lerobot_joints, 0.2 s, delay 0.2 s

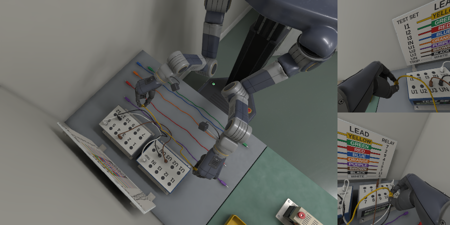R joints -30 42 22 101 -35 -80 34, 612 -168 212, 46 10 -88, 73 -60 31, 0, tips 16 38 124, 17 59 126, 6 45 63, -10 43 56, -22 42 51. L joints -25 58 37 84 -23 -81 5, 665 175 214, 27 -22 -94, -92 -33 -18, 0, tips 15 -37 124, 16 -57 126, 6 -45 63, -10 -43 56, -22 -42 51. Torso joints 615. Base. Camera 765 182 1082, -22 -26 -94, -68 73 -5
{"right_j1.pos": -29.7, "right_j2.pos": 41.6, "right_j3.pos": 22.1, "right_j4.pos": 101.1, "right_j5.pos": -35.0, "right_j6.pos": -80.2, "right_j7.pos": 34.4, "right_grip.pos": 0, "right_thumb_x.pos": 15.9, "right_thumb_y.pos": 37.8, "right_thumb_z.pos": 124.2, "right_index_x.pos": 16.9, "right_index_y.pos": 58.6, "right_index_z.pos": 125.8, "right_middle_x.pos": 6.4, "right_middle_y.pos": 45.0, "right_middle_z.pos": 62.8, "right_ring_x.pos": -10.3, "right_ring_y.pos": 43.0, "right_ring_z.pos": 55.5, "right_little_x.pos": -21.8, "right_little_y.pos": 41.6, "right_little_z.pos": 51.1, "left_j1.pos": -25.5, "left_j2.pos": 58.4, "left_j3.pos": 36.7, "left_j4.pos": 84.3, "left_j5.pos": -23.4, "left_j6.pos": -81.1, "left_j7.pos": 4.8, "left_grip.pos": 0, "left_thumb_x.pos": 14.8, "left_thumb_y.pos": -37.1, "left_thumb_z.pos": 124.2, "left_index_x.pos": 16.0, "left_index_y.pos": -57.2, "left_index_z.pos": 126.0, "left_middle_x.pos": 6.4, "left_middle_y.pos": -45.1, "left_middle_z.pos": 62.6, "left_ring_x.pos": -10.3, "left_ring_y.pos": -43.1, "left_ring_z.pos": 56.3, "left_little_x.pos": -21.6, "left_little_y.pos": -41.5, "left_little_z.pos": 50.6, "t1.pos": 614.6, "forward.pos": 0.0, "left.pos": 0.0, "turn_left.pos": 0.0}

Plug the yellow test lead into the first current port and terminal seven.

{"right_j1.pos": -27.0, "right_j2.pos": 49.3, "right_j3.pos": 27.8, "right_j4.pos": 87.9, "right_j5.pos": -25.3, "right_j6.pos": -74.8, "right_j7.pos": 42.0, "right_grip.pos": 1, "right_thumb_x.pos": 20.9, "right_thumb_y.pos": 70.9, "right_thumb_z.pos": 107.2, "right_index_x.pos": 22.8, "right_index_y.pos": 25.6, "right_index_z.pos": 107.7, "right_middle_x.pos": 6.3, "right_middle_y.pos": 44.6, "right_middle_z.pos": 62.8, "right_ring_x.pos": -10.1, "right_ring_y.pos": 42.6, "right_ring_z.pos": 55.6, "right_little_x.pos": -21.2, "right_little_y.pos": 41.2, "right_little_z.pos": 51.4, "left_j1.pos": -18.4, "left_j2.pos": 66.9, "left_j3.pos": 43.0, "left_j4.pos": 63.9, "left_j5.pos": -14.6, "left_j6.pos": -72.1, "left_j7.pos": 9.9, "left_grip.pos": 0, "left_thumb_x.pos": 21.5, "left_thumb_y.pos": -71.7, "left_thumb_z.pos": 106.3, "left_index_x.pos": 23.2, "left_index_y.pos": -22.7, "left_index_z.pos": 106.6, "left_middle_x.pos": 6.3, "left_middle_y.pos": -45.2, "left_middle_z.pos": 62.6, "left_ring_x.pos": -10.5, "left_ring_y.pos": -43.4, "left_ring_z.pos": 56.2, "left_little_x.pos": -21.2, "left_little_y.pos": -41.5, "left_little_z.pos": 50.5, "t1.pos": 614.2, "forward.pos": 0.1, "left.pos": 0.0, "turn_left.pos": 0.0}
